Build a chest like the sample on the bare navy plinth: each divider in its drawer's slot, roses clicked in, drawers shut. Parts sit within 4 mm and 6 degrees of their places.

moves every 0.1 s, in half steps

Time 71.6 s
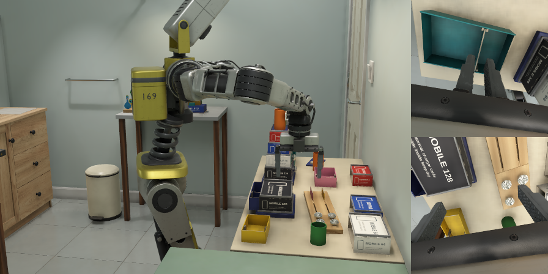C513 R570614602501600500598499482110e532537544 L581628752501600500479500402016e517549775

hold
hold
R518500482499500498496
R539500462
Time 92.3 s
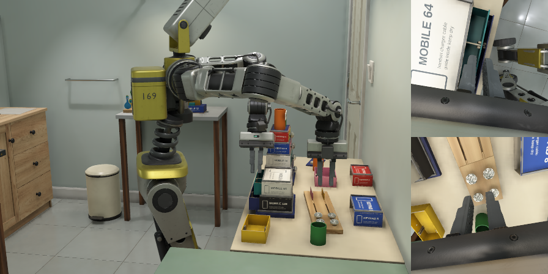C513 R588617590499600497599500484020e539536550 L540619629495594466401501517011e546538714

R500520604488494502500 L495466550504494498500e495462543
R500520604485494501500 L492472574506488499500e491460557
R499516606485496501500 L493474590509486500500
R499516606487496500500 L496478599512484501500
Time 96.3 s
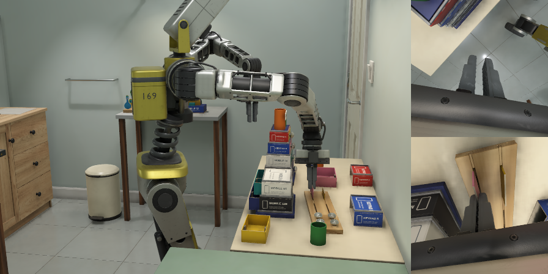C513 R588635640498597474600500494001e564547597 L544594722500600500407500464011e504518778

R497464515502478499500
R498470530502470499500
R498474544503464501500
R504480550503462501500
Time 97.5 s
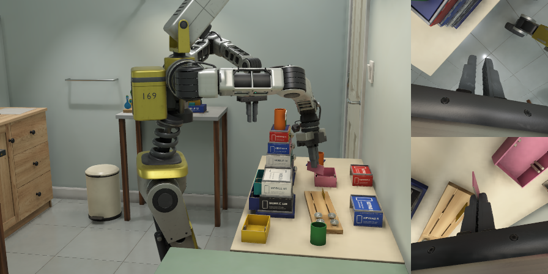C513 R596625665513598485575500566001e565543611 L544594722500600500407500464011e504518778

R529492539501462502500
R529494539501462502500
R529496539503462501500
R532496540503462501500
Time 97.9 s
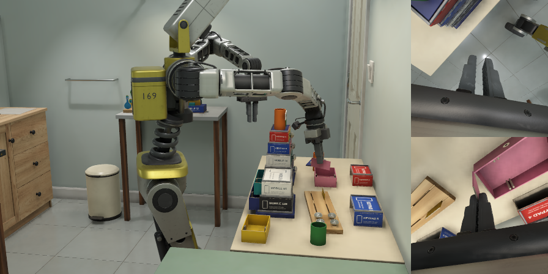C513 R603624675516598491550500587001e564545618 L544594722500600500407500464011e504518778

R532500540501462502500
R529510541501462502500
R525518539501464502500
R516524526501472502500
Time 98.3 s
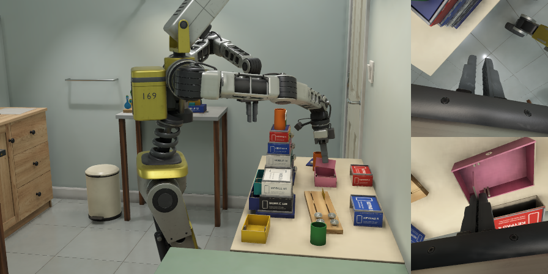C513 R609626683515599496525500597001e561550628 L544594722500600500407500464011e504518778

R507526512500480500500
R504516503500488500500
hold
hold
R500500500
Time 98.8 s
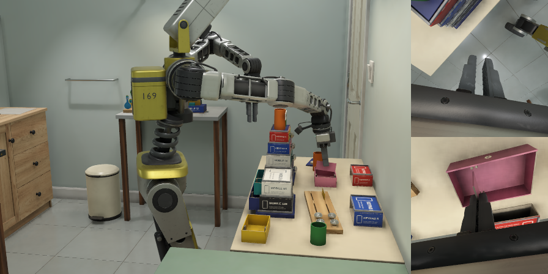C513 R610629684515599497518500598001e560554630 L544594722500600500407500464011e504518778

hold
R500504500
R500510500
R498512501501500502500
R498512501
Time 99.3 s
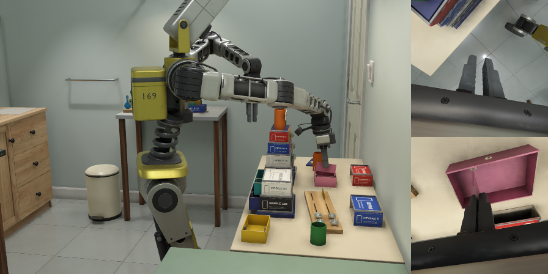C513 R610631684515599498518500598001e559555631 L544594722500600500407500464011e504518778

R500510500
R503508501
R503506501
hold
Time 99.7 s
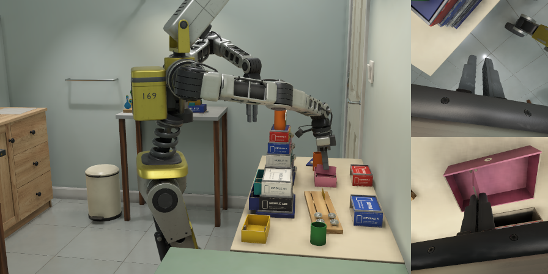C513 R610633684514599498518500598001e559556632 L544594722500600500407500464011e504518778

R502502499
R502502499499500498500
R500502500498500496500
R500502500499500494500
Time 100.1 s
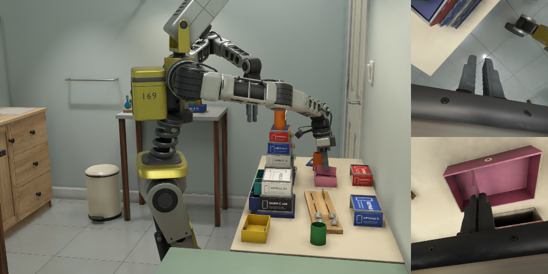C513 R610633684515599497518500598001e559556632 L544594722500600500407500464011e504518778

R500504500499500494500e503490492
R498504501499500494500e503490496
R498504501498500492500
R497506499498500492500
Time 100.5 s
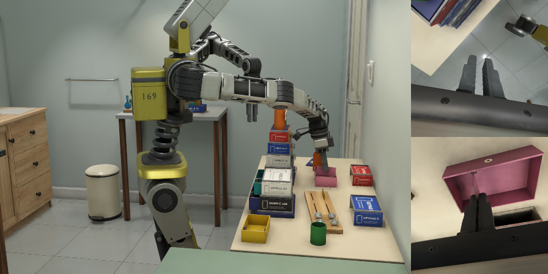C513 R610634684521598496518500598001e559555631 L544594722501600500407500464011e504518778

R497510499499500494500
R500510500500500496500
R500510500
R498510501
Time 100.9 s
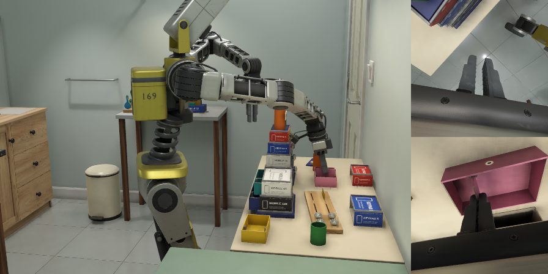C513 R610636684524597496518500598001e559555630 L544594722500600500407500464011e504518778

R500510500
R500510500
R500510500
R500510500
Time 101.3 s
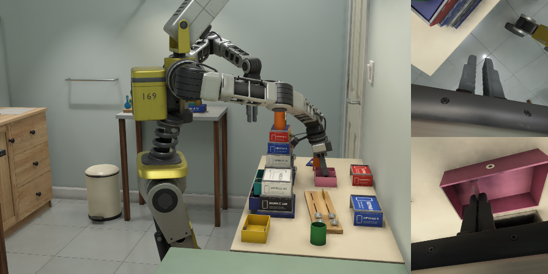C513 R610638684524597496518500598001e559557631 L544594722500600500407500464011e504518778

R500512500
R500512500
R500510500
R501506502
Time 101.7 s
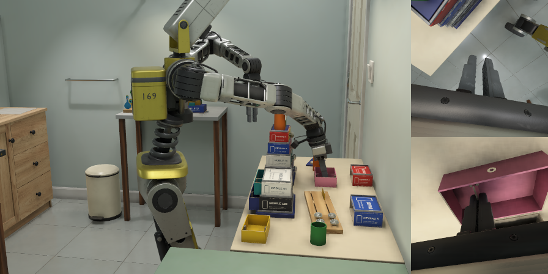C513 R610640684524597496518500598001e558559632 L544594722500600500407500464011e504518778

hold
R500502500
hold
hold
R500500500
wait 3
